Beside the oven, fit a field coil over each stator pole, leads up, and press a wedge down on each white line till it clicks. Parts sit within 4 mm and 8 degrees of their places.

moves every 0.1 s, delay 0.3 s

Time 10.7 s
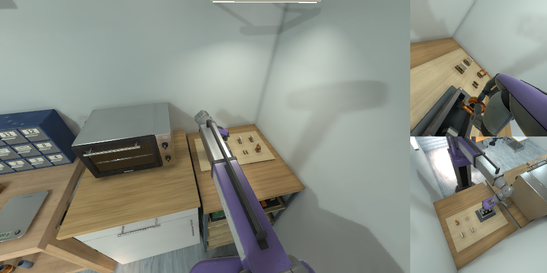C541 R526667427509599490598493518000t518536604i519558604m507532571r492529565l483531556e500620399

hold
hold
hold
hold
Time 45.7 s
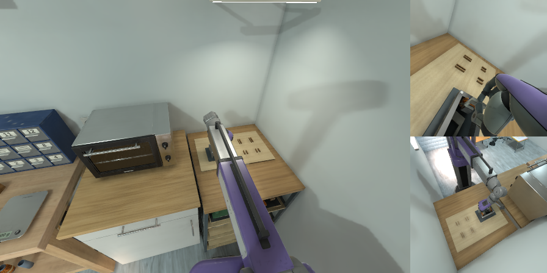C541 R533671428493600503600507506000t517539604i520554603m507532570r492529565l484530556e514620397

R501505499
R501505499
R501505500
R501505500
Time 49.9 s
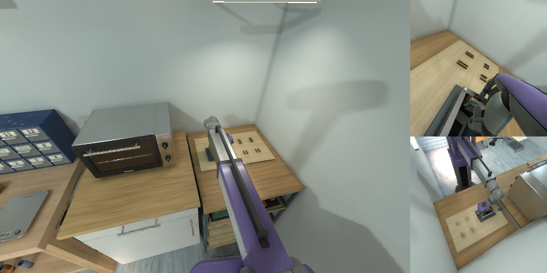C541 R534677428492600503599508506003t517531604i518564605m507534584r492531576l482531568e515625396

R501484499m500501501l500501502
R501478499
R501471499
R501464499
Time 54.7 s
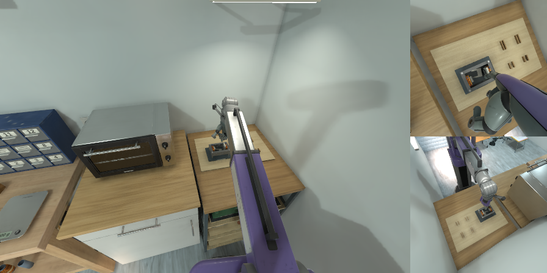C541 R515652414440562450549578538034t517532604i526633599m505529574r492527570l482529563e536603401

R500511499i500503497
R500504499i500503497
Ri500503497
R501499499
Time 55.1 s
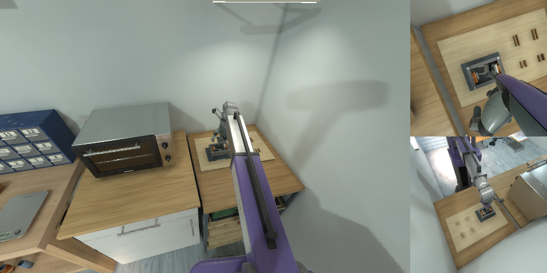C541 R514658413439557446543582538036t517532604i526637596m505529574r492527570l482529563e536609402

hold
hold
hold
R500499500
R498499501
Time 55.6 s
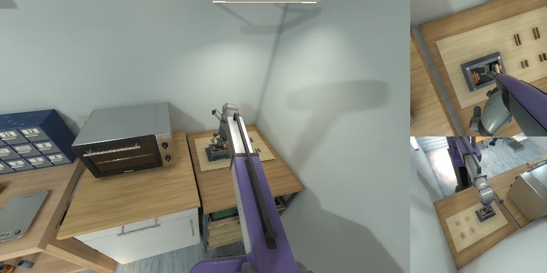C541 R514659413439558446543582538038t517531604i526640592m505529574r492527570l482529563e536609402

R497499503
R496500503
R496500503
R497499503
R498500502
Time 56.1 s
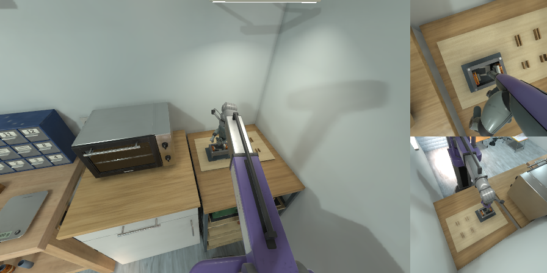C541 R512659415439558446543582538038t517531604i526640592m505529574r492527570l482529563e535609403

R500503500
R501505499
R501504499
R501504499
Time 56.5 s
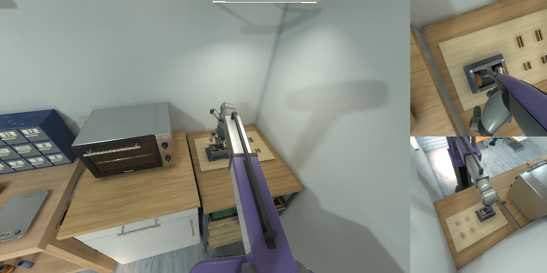C541 R511660416439558446543582538038t517531604i526640592m505529574r492527570l482529563e534610404

R501505499
R501505499
R500505499
R500505499
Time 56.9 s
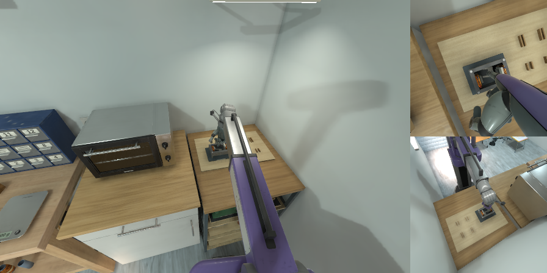C541 R511662416439558446543582538038t517531604i526640592m505529574r492527570l482529563e534612404

R501505499
R501504499
R501504499
R501504499
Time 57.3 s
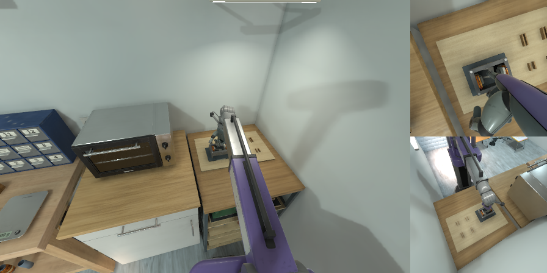C541 R511665416439558446543582538038t517531604i526640592m505529574r492527570l482529563e534614404

R501505499
R500505499
R500505499
R501504499
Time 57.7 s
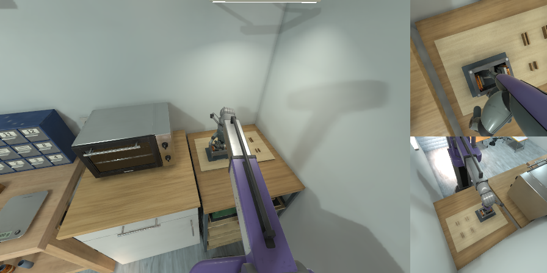C541 R511667416439558446543582538038t517531604i526640592m505529574r492527570l482529563e534616404

R501505499
R501505499
R501505499
R501504499
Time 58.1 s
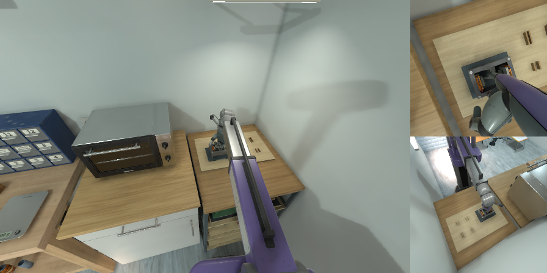C541 R511669416439558446543582538038t517531604i526640592m505529574r492527570l482529563e534618404

R500504499
R500504499
R501504499
R502503497
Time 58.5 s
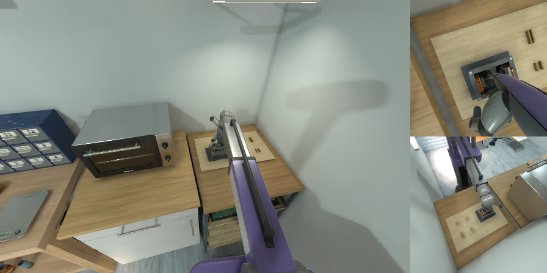C541 R511672416439558446543582538038t517531604i526640592m505529574r492527570l482529563e534621404

R502501495
R502499494
R502499494i501500500
R501499493
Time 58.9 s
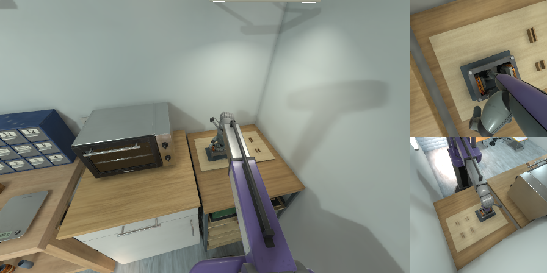C541 R511674415439558446543582538038t517531604i526640592m505529574r492527570l482529563e534622403

R501499493
R502499493
R502499494i499500500
R502499494
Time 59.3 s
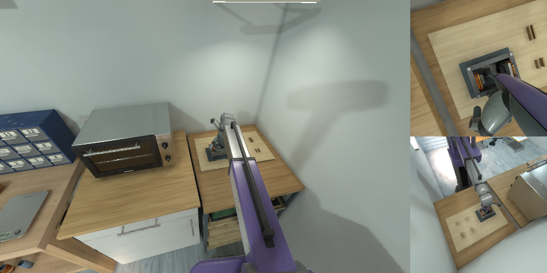C541 R512674412439558446543582538038t517531604i527640592m505529574r492527570l482529563e534622401

R502499494
R502499493
R502499493
R501499494
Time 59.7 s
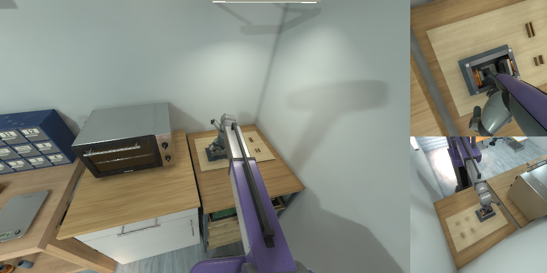C541 R512674410439558446543582538038t517531604i527640592m505529574r492527570l482529563e535622398

hold
hold
R501498499
R501495499
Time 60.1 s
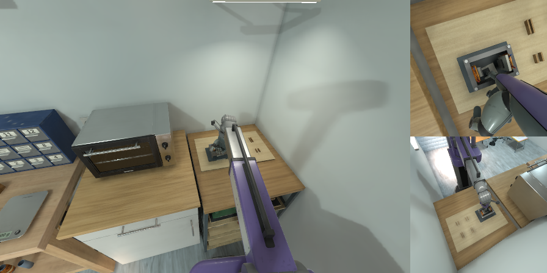C541 R513674408439558446543582538038t517531604i527640592m505529574r492527570l482529563e535622396

R501492500
R501490501
R500491500
R500494500
hold
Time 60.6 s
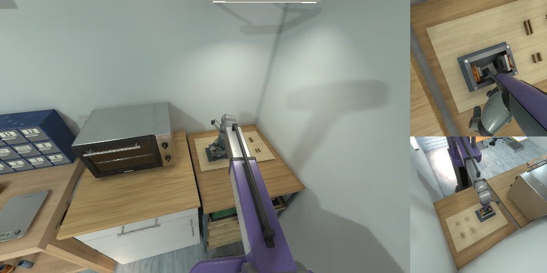C541 R513672408439558446543582538038t517531604i527640592m505529574r492527570l482529563e535620397

R501498499
hold
hold
hold
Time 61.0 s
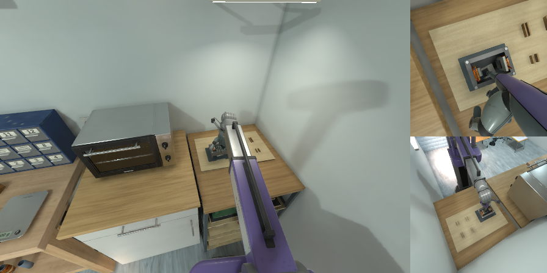C541 R513670408439558446543582538038t517531604i527640592m505529574r492527570l482529563e535619397

hold
R501499501
R501499503
R501499504
R500499505
R500499505
R501499505
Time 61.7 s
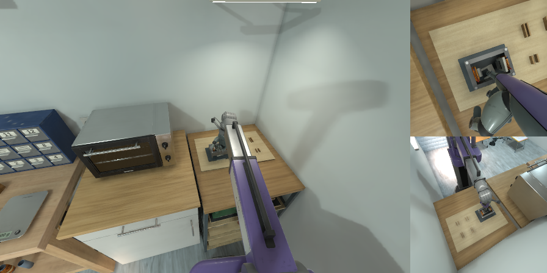C541 R513670409439558446543582538038t517531604i527640592m505529574r492527570l482529563e535619398

R501499505
R501499505
R500499505
R501499505
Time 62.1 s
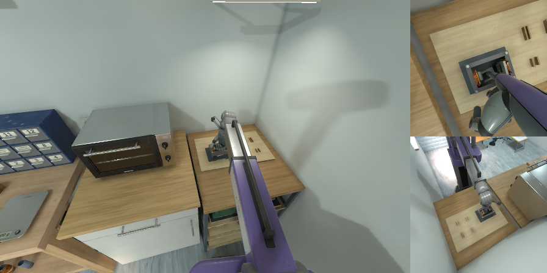C541 R513670412439558446543582538038t517531604i527640592m505529574r492527570l482529563e535619401

R501499504
R501499504
R500499505
R500501505
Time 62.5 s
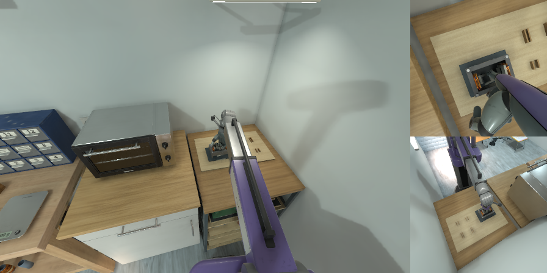C541 R513670415439558446543582538038t517531604i527640592m505529574r492527570l482529563e535619403

R501502504
R501502503
R501502503
R501504501
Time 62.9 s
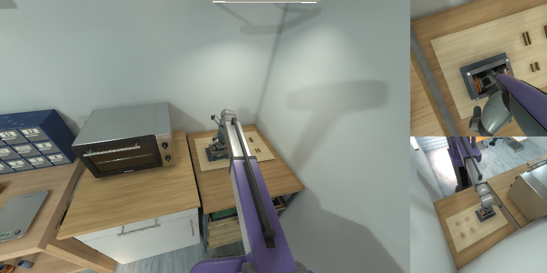C541 R513670417439558446543582538038t517531604i527640592m505529574r492527570l482529563e535619406

R501504499
R500504498
R500504498
R501503497
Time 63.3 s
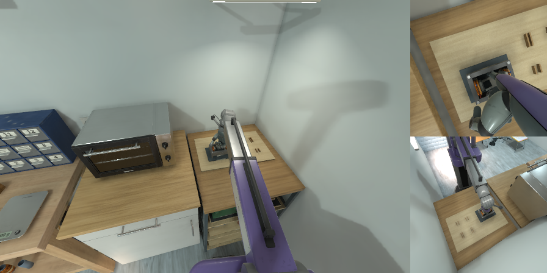C541 R513672418439558446543582538038t517531604i527640592m505529574r492527570l482529563e535621406

R501501495
R501499493
R501499493
R501499493
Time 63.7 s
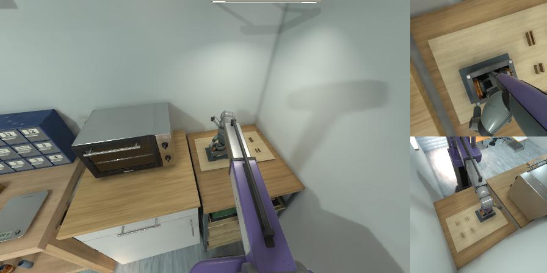C541 R513674417439558446543582538038t517531604i527641592m505529574r492527570l482529563e535622405

R500499493
R500499493
R501499494
R501499494
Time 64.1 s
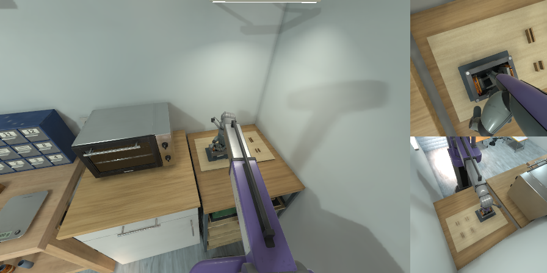C541 R513674415439558446543582538038t517531604i527641592m505529574r492527570l482529563e535622403

R501499493
R500499493
R501499493
R501499494
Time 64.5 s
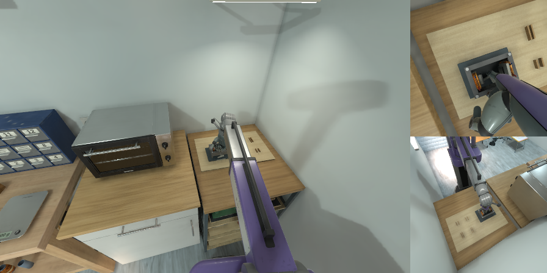C541 R513674412439558446543582538038t517531604i527641592m505529574r492527570l482529563e535622400

R501499494
R500499493
R500499494
R501499496
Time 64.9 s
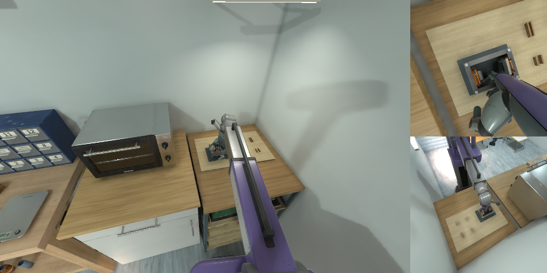C541 R513674410439558446543582538038t517531604i527641592m505529574r492527570l482529563e535622398

hold
hold
R500498500
R500490500
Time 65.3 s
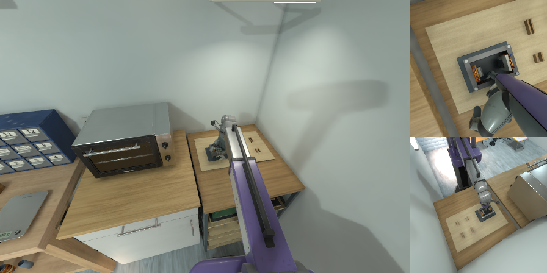C541 R513674408439558446543582538038t517531604i527641592m505529574r492527570l482529563e535622396

R501482500
R501477499
R501475499
R501476498
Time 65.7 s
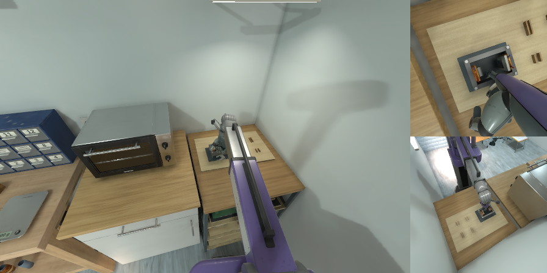C541 R513670408439558446543582538038t517531604i527641592m505529574r492527570l482529563e535619396

R502479495
R503487487
R505494479
R505499478
